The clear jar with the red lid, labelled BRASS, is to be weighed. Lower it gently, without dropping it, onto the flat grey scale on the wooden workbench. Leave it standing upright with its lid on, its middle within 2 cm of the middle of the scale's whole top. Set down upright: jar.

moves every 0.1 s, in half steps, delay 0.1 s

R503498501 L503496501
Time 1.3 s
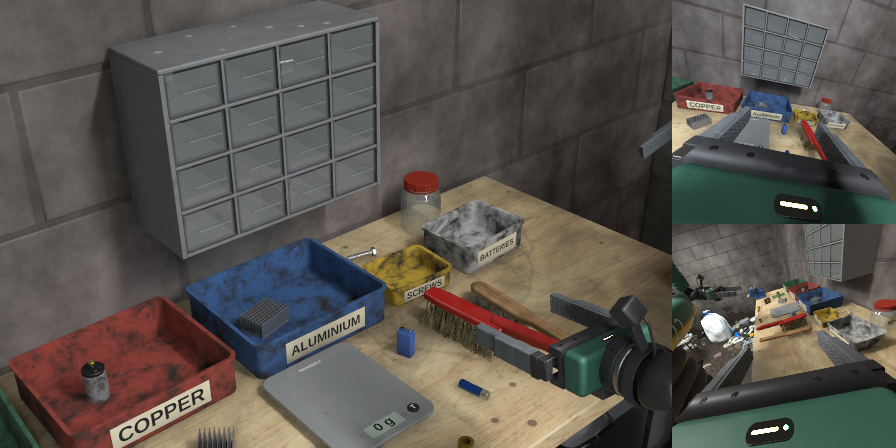C529 R637657581419530450448502586110e705560616 L550653464447518583584502554110e604568431

L501498510
L498498526
L496500546
L493500561
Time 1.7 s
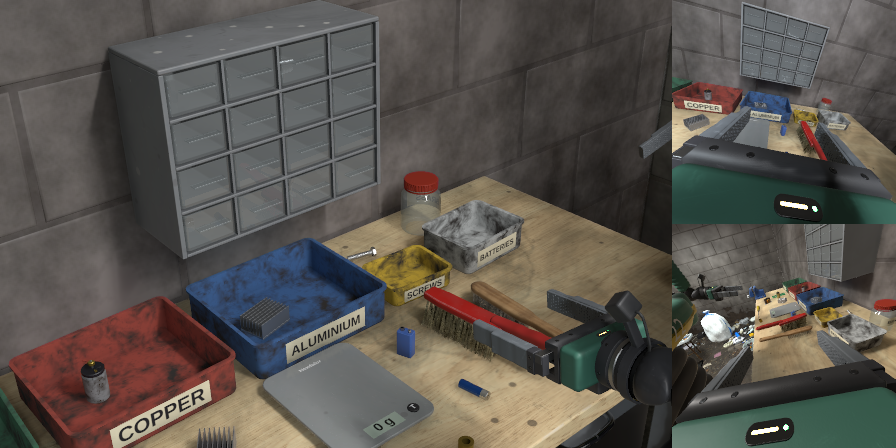C529 R637658581419530450448502586110e705560616 L549653468447518583584502554110e603568432

L490502579
L489504594
L489506602497500499500
L490506604495500497500
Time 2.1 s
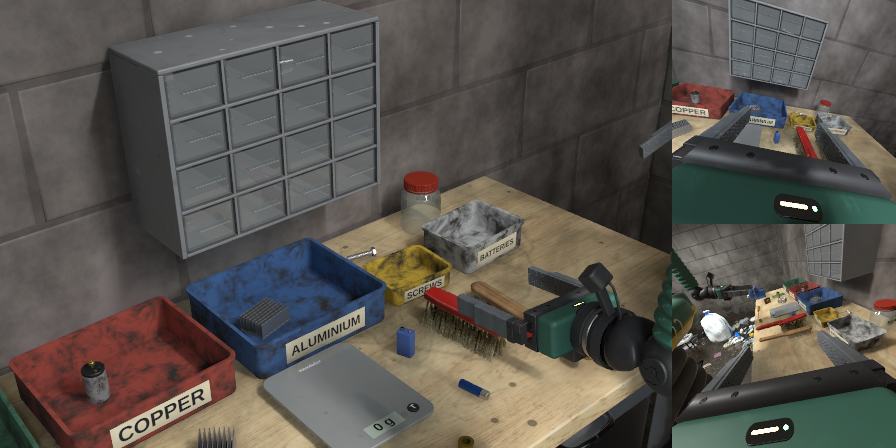C529 R637658581419530450448502586110e705560616 L547655486447518583584502554110e599566435

R504496499 L492506606492500494500
L492508606491498492500
L494508605489498493500
L496508604489498493500
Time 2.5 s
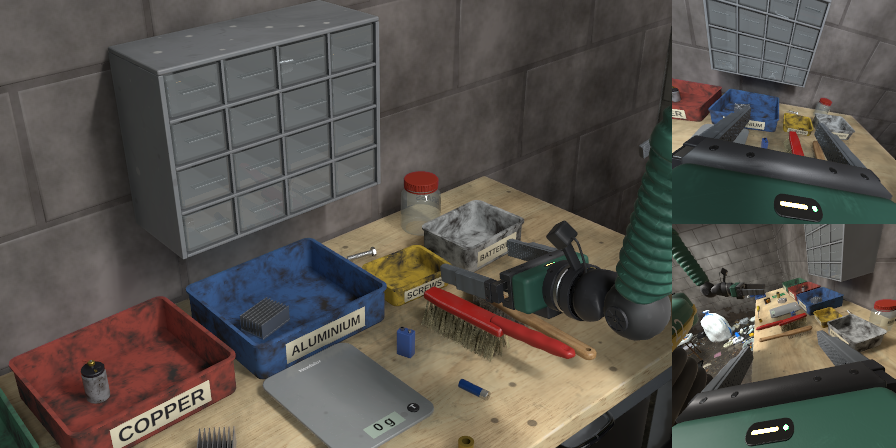C529 R637657581419530450448502586110e705559616 L544657508447524581584501555110e593564443

L496510604487498492500
L498510604486498490500
L500510603486498490500
L502510602486498490500
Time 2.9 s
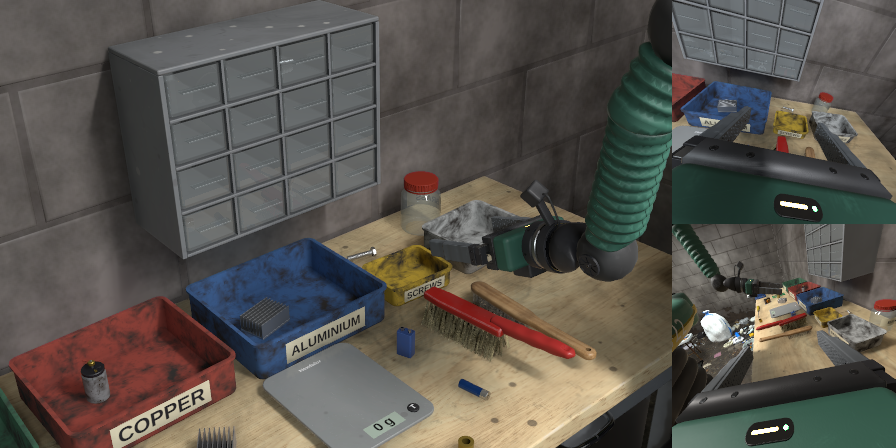C529 R637657581419530450448502586110e705559616 L542660531448535578583501555110e587561455

L502512602484498489500
L502512602484498489500
L504512602484496490500
L506512601484496490500
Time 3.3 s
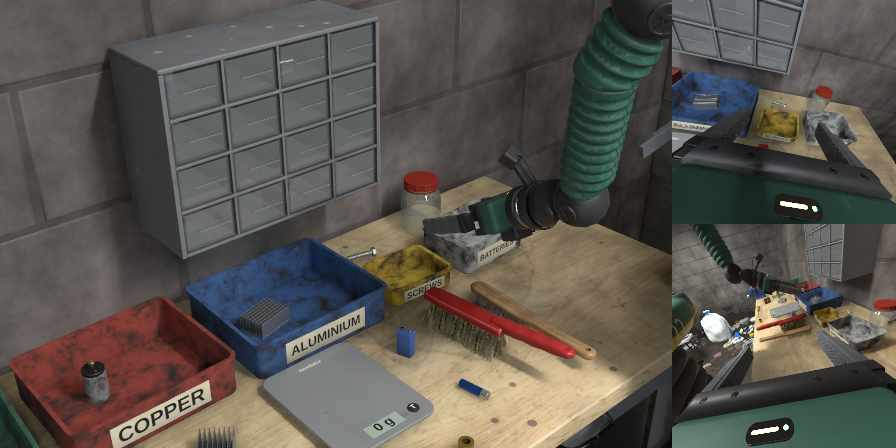C529 R637657581419530450448502586110e705559616 L542663553451547573583500556110e583558473

L504512597484498490500
L506512589486498490500
L508512582488498489500e529486615
L509512579489498491500e557480648
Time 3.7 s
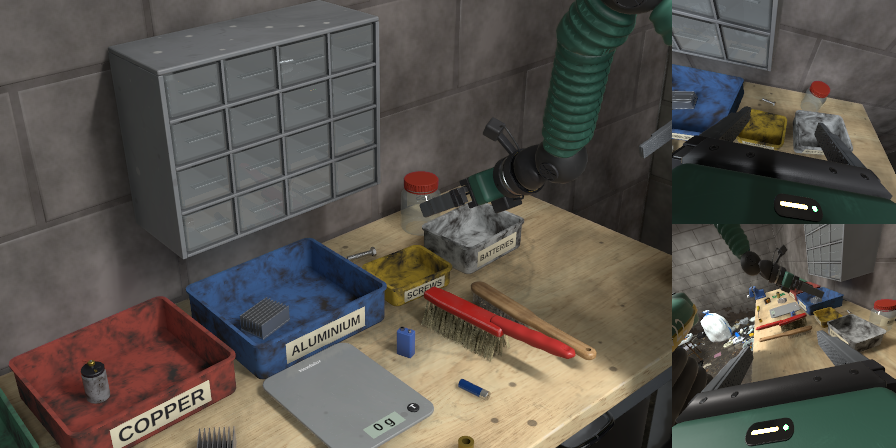C529 R637657582419530450448502586110e705559616 L543667573453558567582500557110e583556493

L506510584487498494500e575486652
L506512590487496494500e578502636
L508514596487496494500e572516617
L507518599487496494500e559530598
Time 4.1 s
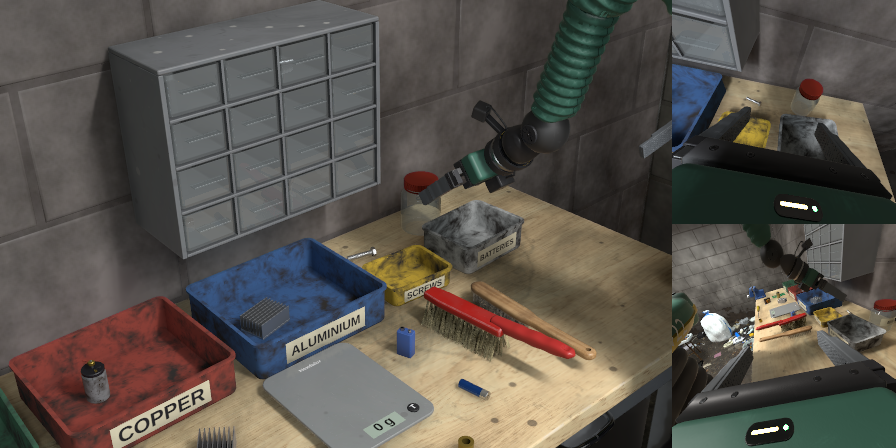C529 R637657582419530450448502586110e705559616 L544671592457566561581500558110e596554522

L506522597489498493500e544540582
L503524587491498492500e531546568
L500526571492498496500e522548554
L496526552495498497500e511546541
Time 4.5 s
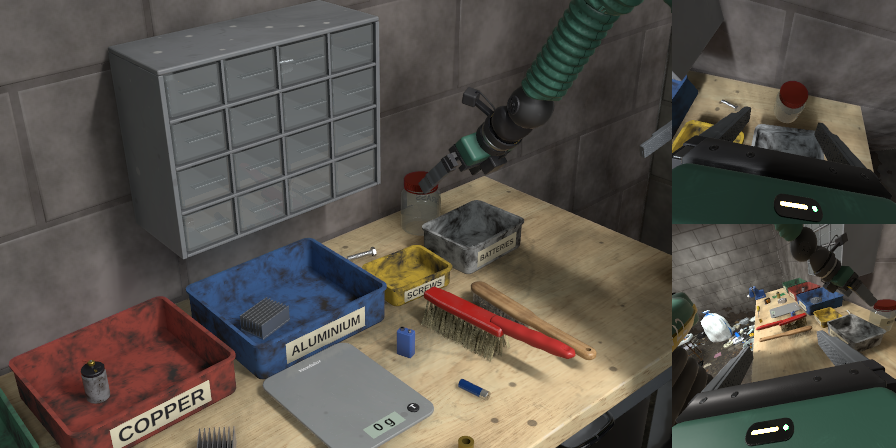C529 R637657582419530450448502586110e705559616 L546676613460573556581499559110e605562540

L493524536497498499500e503540528
L493514517e499528517
L497506503498500501500e498514507
L499498496e498504501
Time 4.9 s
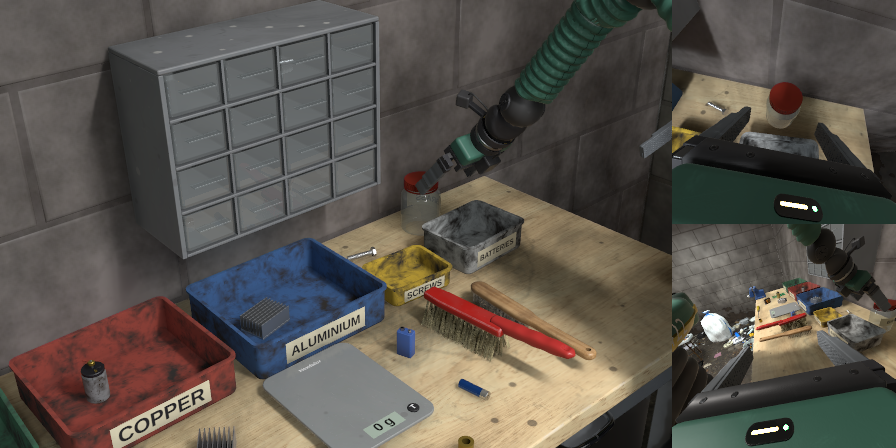C529 R637657582419530450448502586110e705559616 L545680620460574553580500560110e607569546

Le498504501
hold
hold
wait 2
L501496496
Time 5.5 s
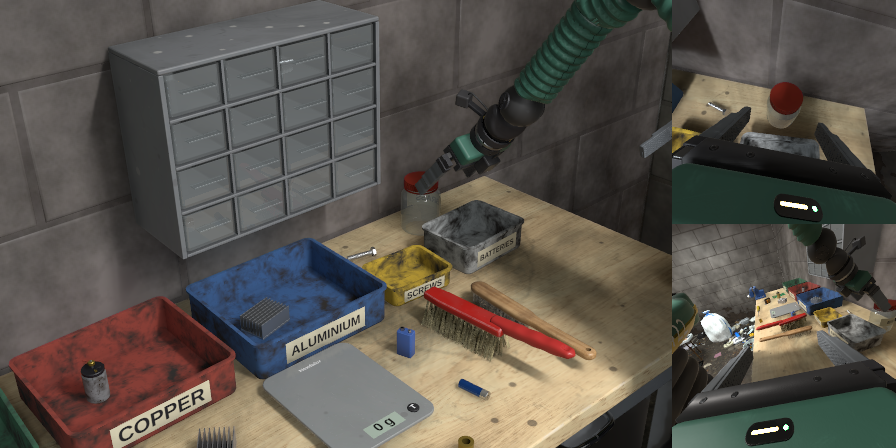C529 R637657582419530450448502586110e705559616 L545681620460575553580500560110e607570546

L500494494
hold
hold
L499500498
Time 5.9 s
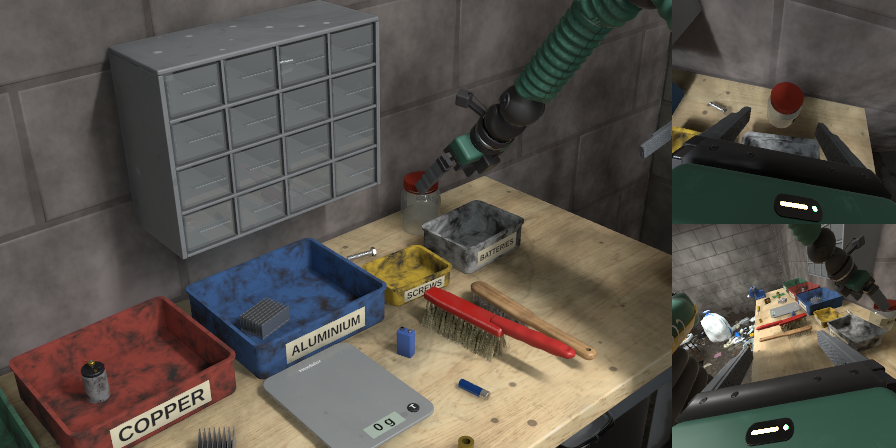C529 R637657582419530450448502586110e705559616 L545680619460575553580500560110e607569546

L494510506
L484524516502500499500
L477540526e481558519
L471550535e482572521
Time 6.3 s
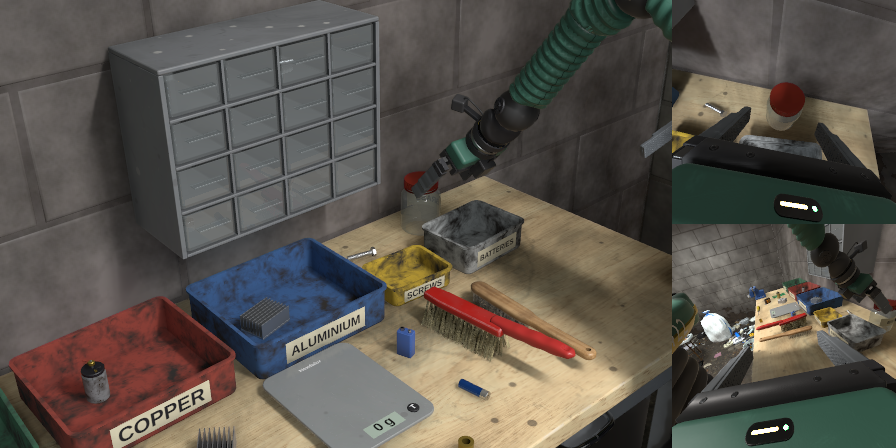C529 R637657582419530450448502586110e705559616 L543684622460575553580500560110e605573547

L471558539e473584515
L469558540502500499495e463592504
L471550535
L476540529
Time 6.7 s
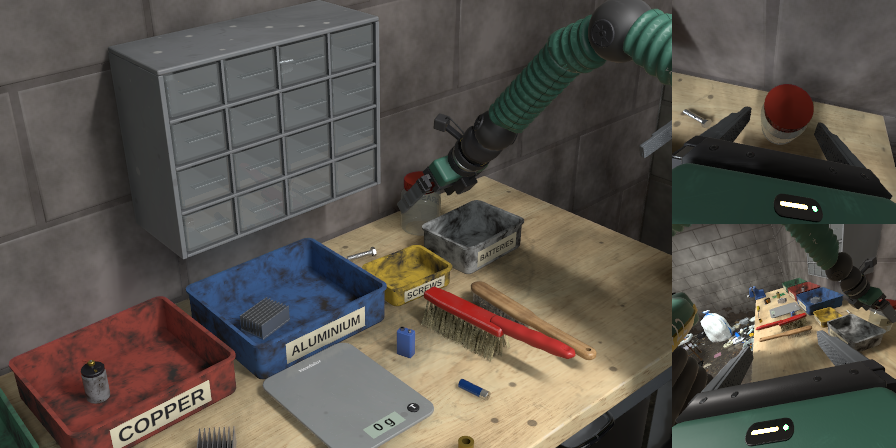C529 R637657582419530450448502586110e705559616 L537695630461575553580500560109e600589549

L483528520501500502495
L489516512
R501498497 L495506504503500501495
hold
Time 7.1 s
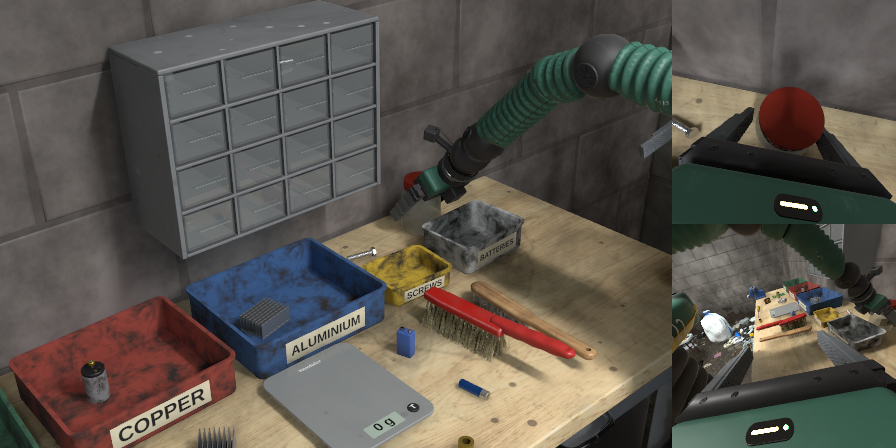C529 R637657582419530450448502586110e705559616 L533703635460575553580500560095e595602548

L502496499500500500496
hold
L501496497500500500495
L503498495
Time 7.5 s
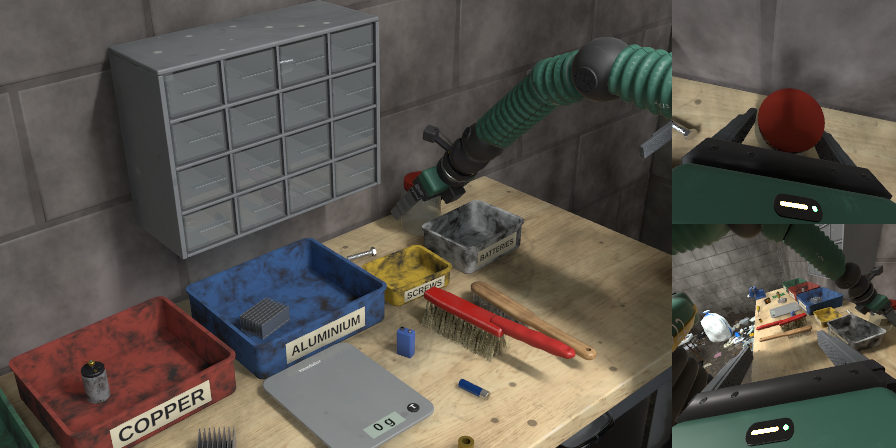C529 R637657582419530450448502586110e705559616 L532703635460575553580500560086e594603548

L503496495500500500495
hold
L501496497502500499495
hold
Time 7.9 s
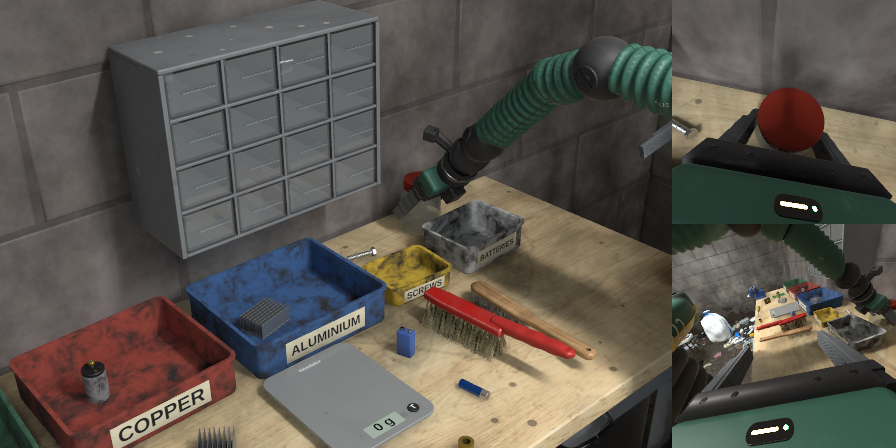C529 R637657582419530450448502586110e705559616 L533703635460575553580500560079e594603548

L501498497500500500495
hold
hold
hold
hold
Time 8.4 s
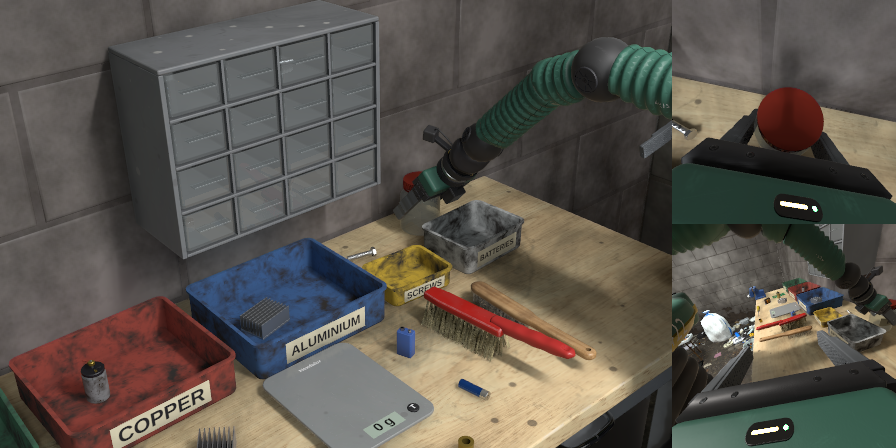C529 R637657582419530450448502586110e705559616 L532703635460575553580500560078e594603547

L503482495
L503466495
L503444495
L503430491
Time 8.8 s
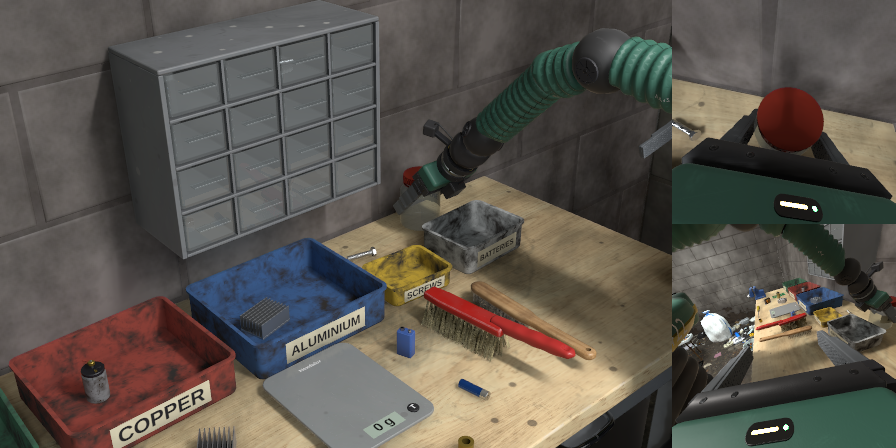C529 R637658582419530450448502586110e705559616 L533699635460575554580500560078e594600547

L506414479500496500500
L510406465500494500500
L514410445500492500500
L516420427500490500500
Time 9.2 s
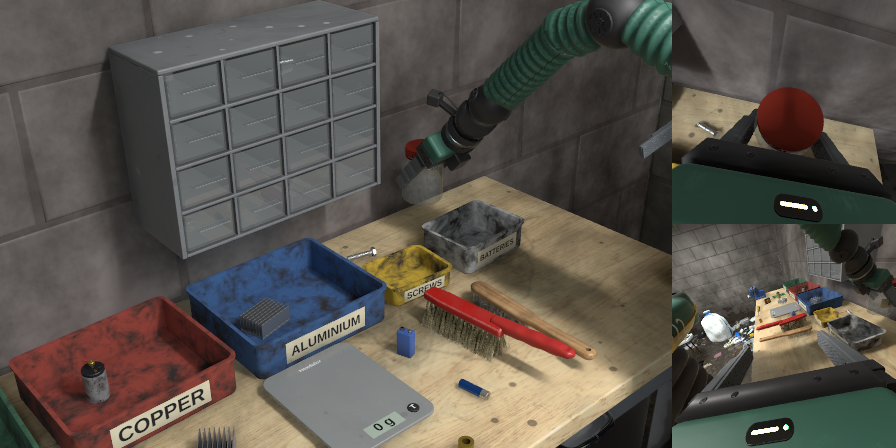C529 R637658582419530450448502586110e705559616 L533681630458574553578499562078e597583546

L514438409498488501500
L513454399497488499500
L509470392497486499500
L506480389500486500500
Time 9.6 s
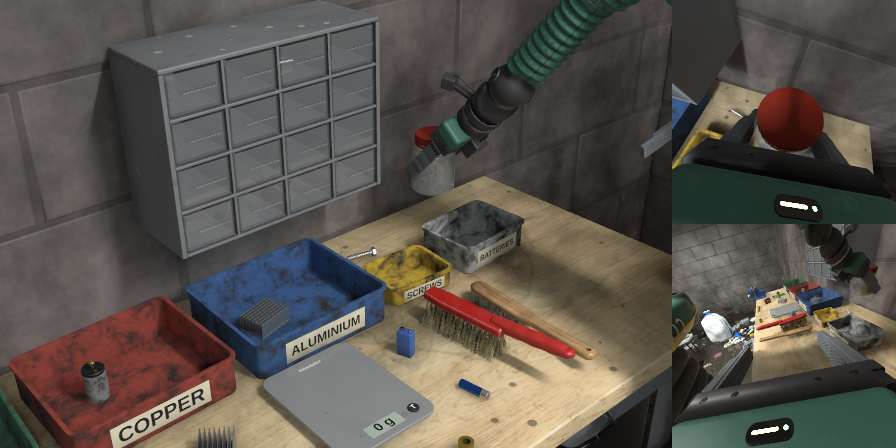C529 R637657582419530450448502586110e705559616 L536669611454574549573499568078e608564543

L501488386500484500500
L496494386498484501500
L492498387498484501500e505478482
L486498387500484500500e495482478
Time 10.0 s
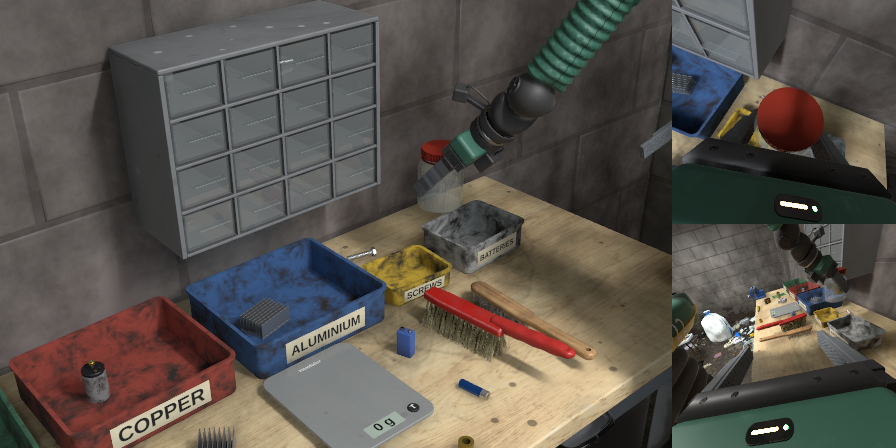C529 R637657582419530450448502586110e705559616 L536667588449574544565500576078e616556541

L482500386499484498500
L478502387499484498500
L474502389498484501500
L468502390498484501500
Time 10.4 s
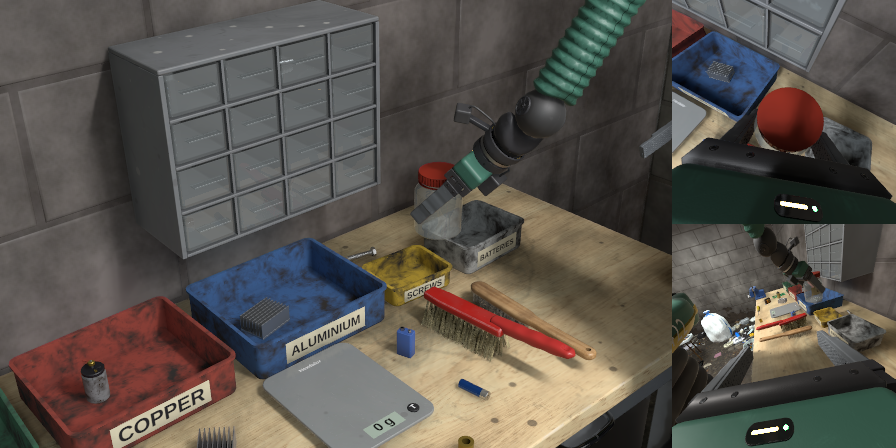C529 R637657582419530450448502586110e705559616 L533668568446574539557499582078e614552536

L463502394500484500500
L460504395500484500500
L456504397500484500500
L452504398500486500500
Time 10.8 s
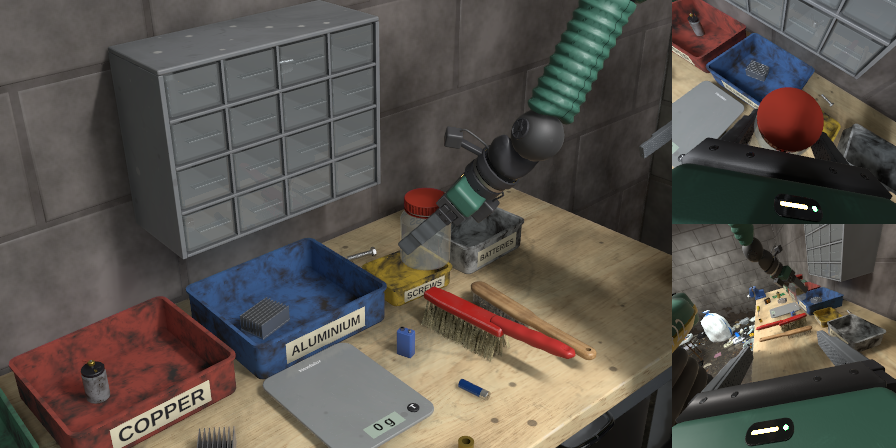C529 R637657582419530450448502586110e705559616 L524669543441574531546499589078e607552531

L447506402500486500500
L444508405500486500500
L440510408498486501500
L439514409498488501500
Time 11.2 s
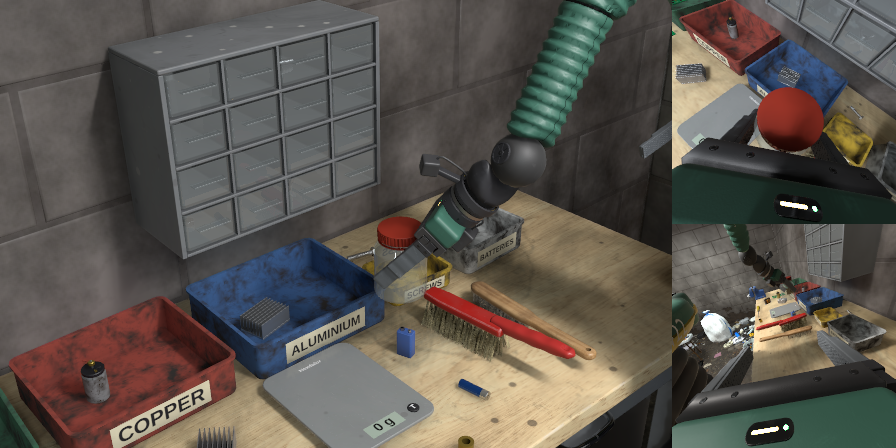C529 R637657582419530450448502586110e705559616 L513671522438575525537499593078e597555524

L438520413501488502500
L436528420501490502500
L442540431500492500500
L450548443500492500500
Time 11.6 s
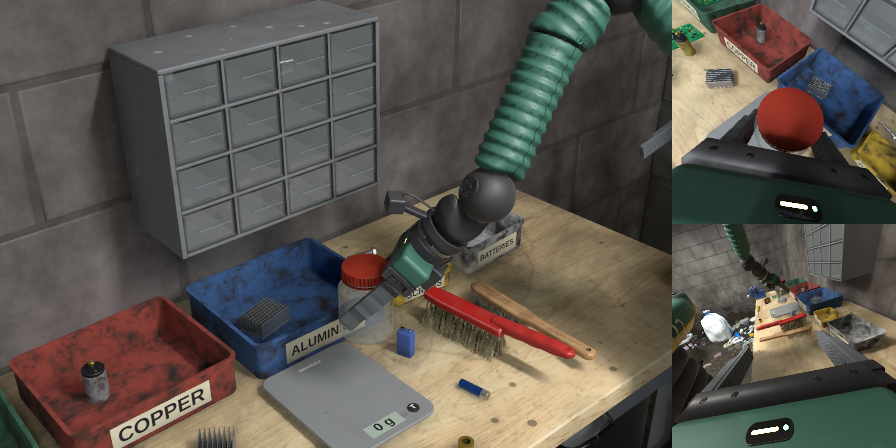C529 R637657582419530450448502586110e705559616 L499677505436575520529499596078e585563516

L466552461
L483550480
L496540493
L503526501
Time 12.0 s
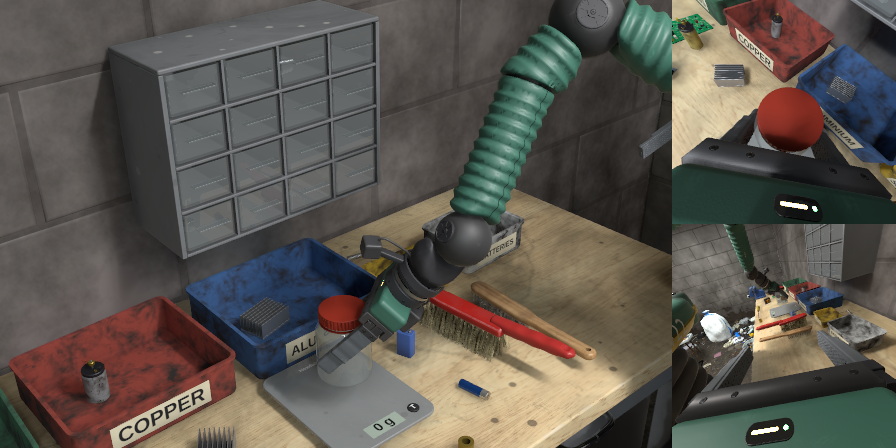C529 R637657581419530450448502586110e705559616 L492689497436575518527499596078e576574512

L504510501
L504500501
hold
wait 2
L503496501
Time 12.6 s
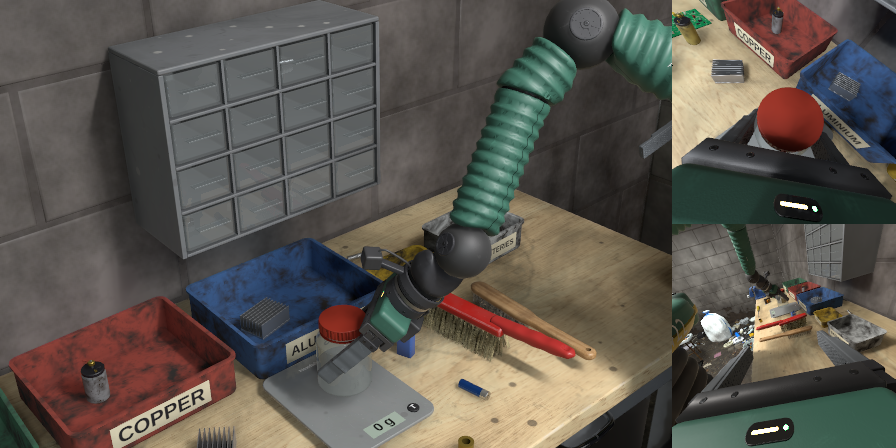C529 R637657581419530450448502586110e705559616 L492692497436575518527499596078e575578512

L503494503
L506494504
hold
hold
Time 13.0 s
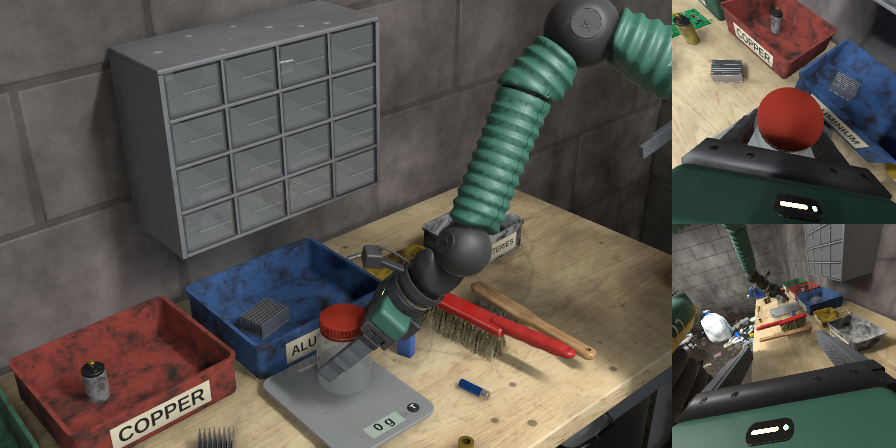C529 R637657581419530450448502586110e705559616 L492692498436575518527499596078e575578512

L502496499
hold
L502500499e498510507
L504504499
L504506499
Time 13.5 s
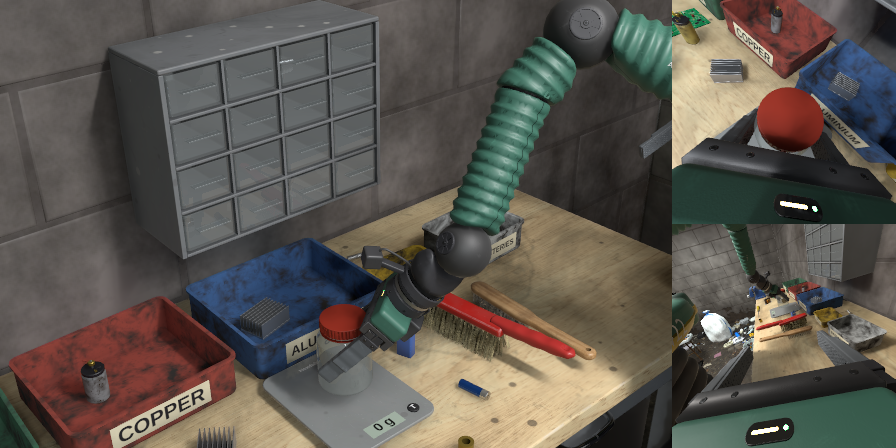C529 R637657581419530450448502586110e705559616 L492692498436575518527499596078e575578513

L502508499
L502508499
L504508499
L504506499
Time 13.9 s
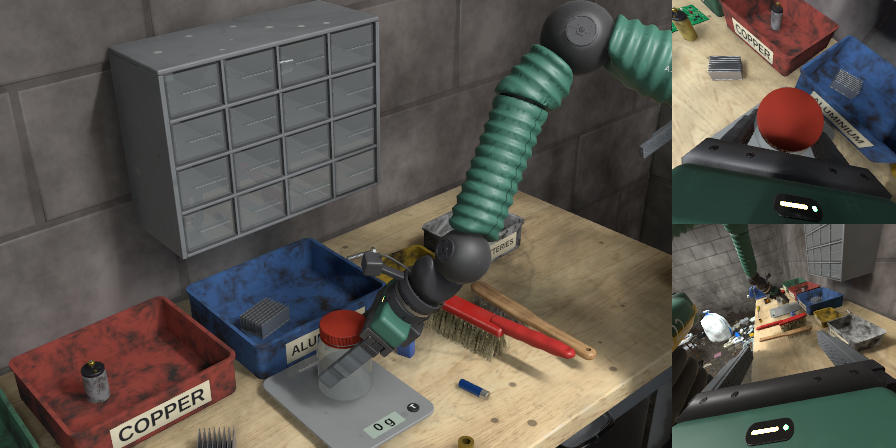C529 R637657581419530450448502586110e705559616 L492695498436575518527499596078e574581513

L503506501
L503508501
L502508499
L502508499
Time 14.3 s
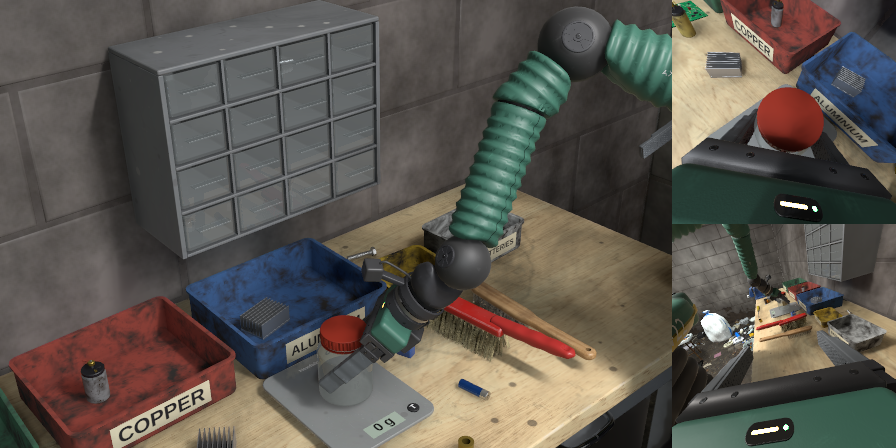C529 R637657581419530450448502586110e705559616 L492697498436575518527499596078e574583514

L502506499
L504508499
L504496499
hold
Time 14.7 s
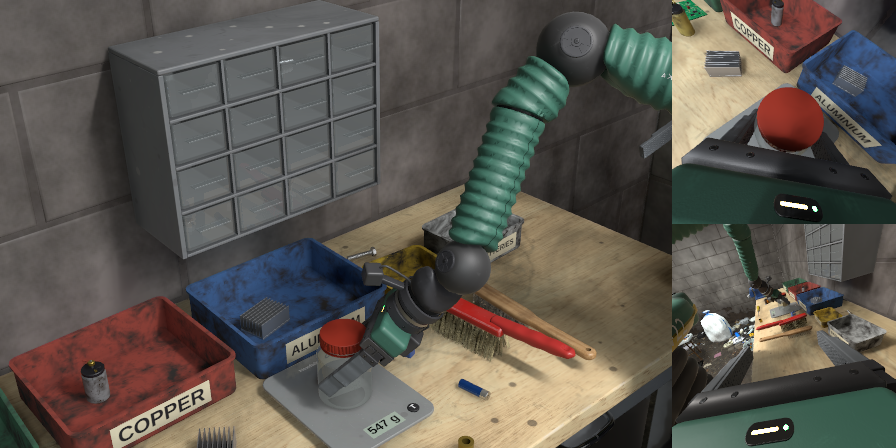C529 R637657581419530450448502586110e705559616 L492698498436574518527500596078e573585514

L500496500
hold
hold
hold
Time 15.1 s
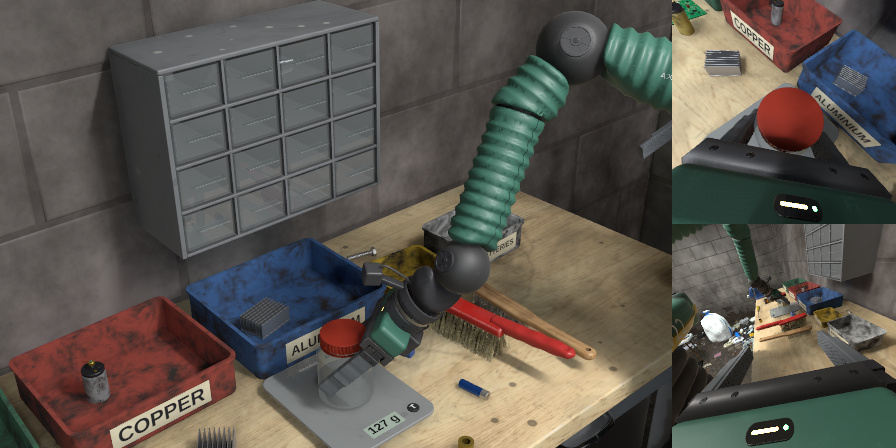C529 R637657581419530450448502586110e705559616 L492698498436575518527499596078e573584514

L504496499500500500532
hold
hold
hold
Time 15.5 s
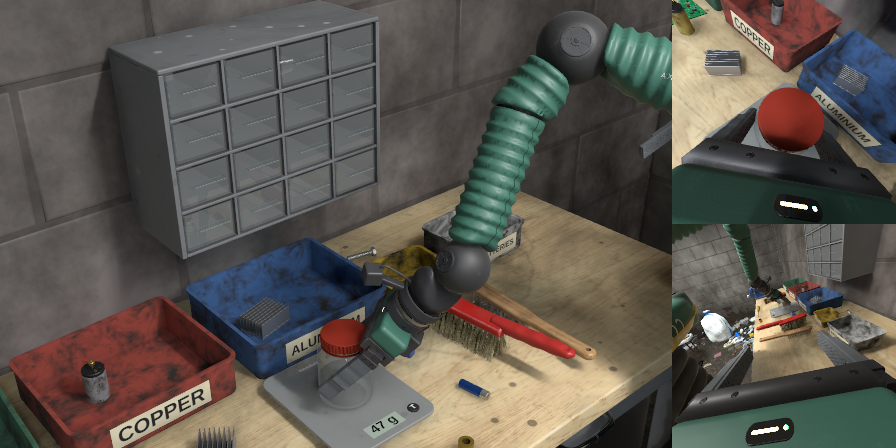C529 R637657581419530450448502586110e705559616 L492698498436575518527499596093e573584513

hold
hold
L504494499
L514480498
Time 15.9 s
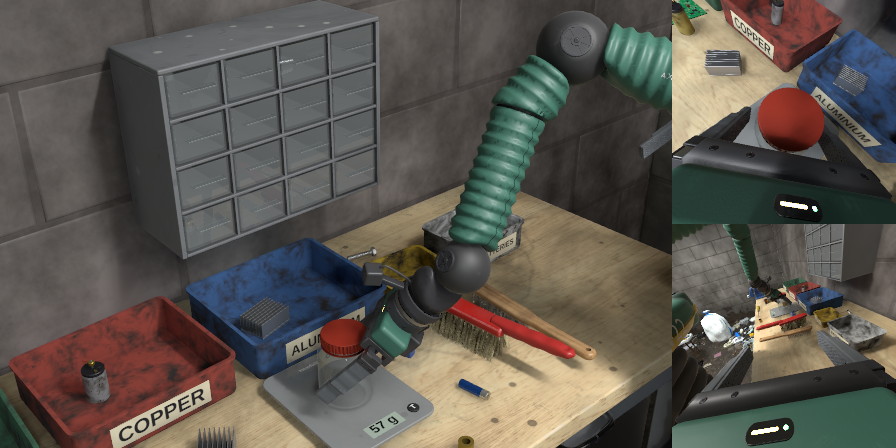C529 R637657581419530450448502586110e705559616 L492698498436575518527499596110e573584513

L527460493
L542436488
L556420484
L562414484
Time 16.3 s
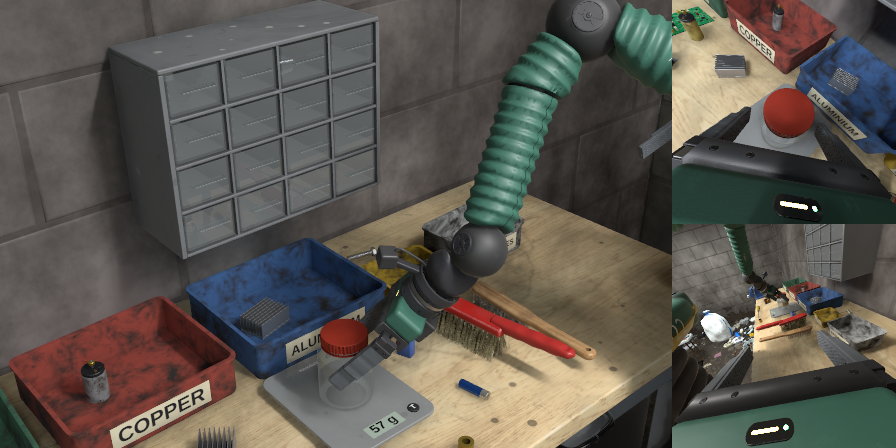C529 R637658581419530450448502586110e705559616 L497691497436575518526499596110e576577514

L560416485
L550428486
L539444489
L523468494
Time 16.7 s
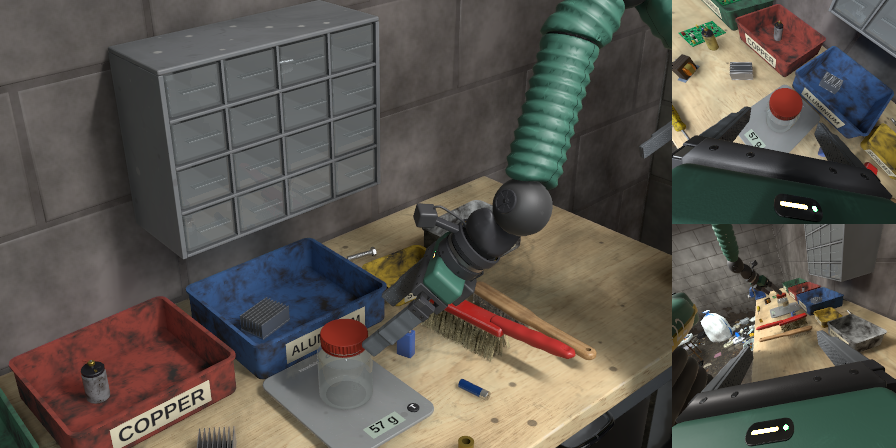C529 R637657581419530450448502586110e705559616 L510673493436574518526500596110e585560512

hold
L501498497500500500500
hold
hold
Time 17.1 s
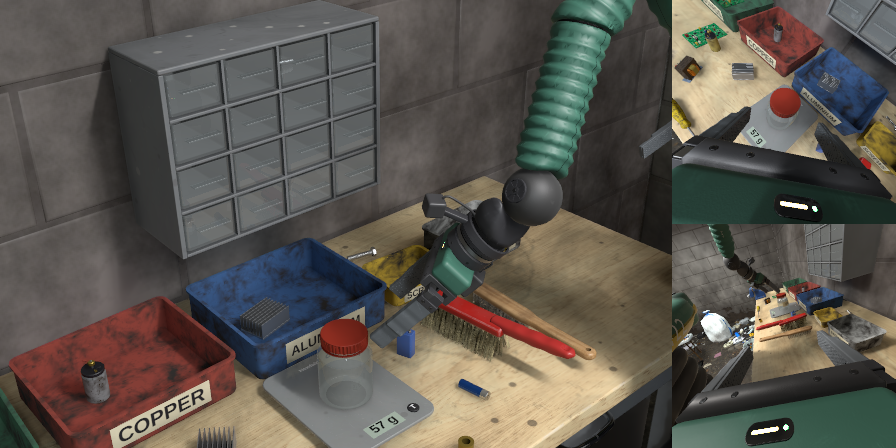C529 R637657582419530450448502586110e705559616 L511671493436574518527500596110e588556511

L504496499
hold
hold
hold
hold
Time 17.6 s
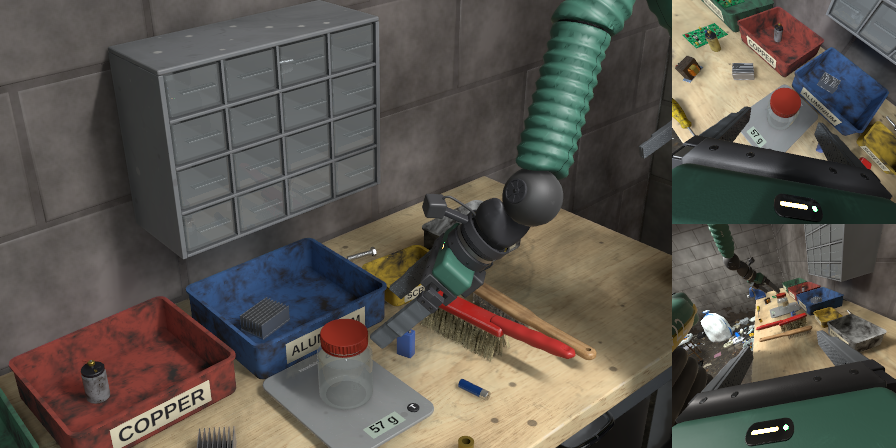C529 R637657581419530450448502586110e705559616 L511671493436574518527500596110e588556511

hold
hold
hold
hold
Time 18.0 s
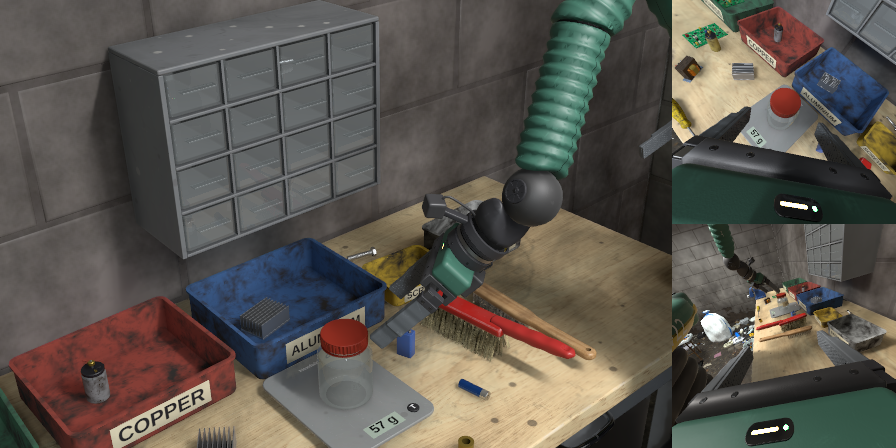C529 R637657581419530450448502586110e705559616 L511671493436574518527500596110e588556511

hold
hold
hold
hold
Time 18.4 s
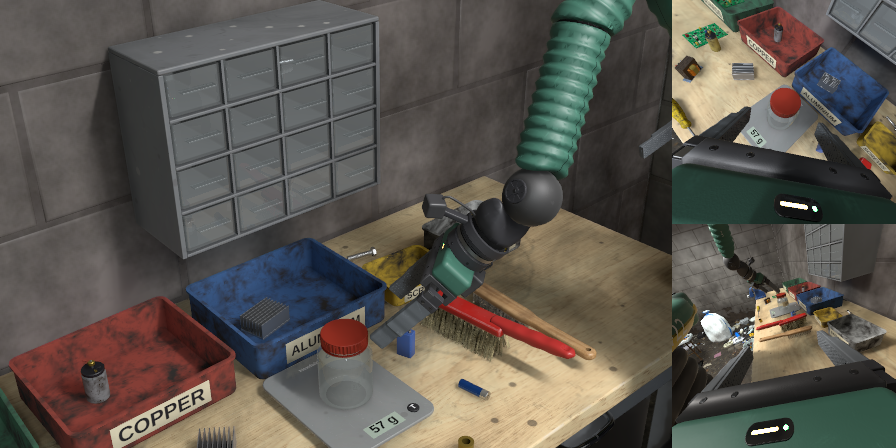C529 R637657581419530450448502586110e705559616 L511671493436574518527500596110e588556511

done
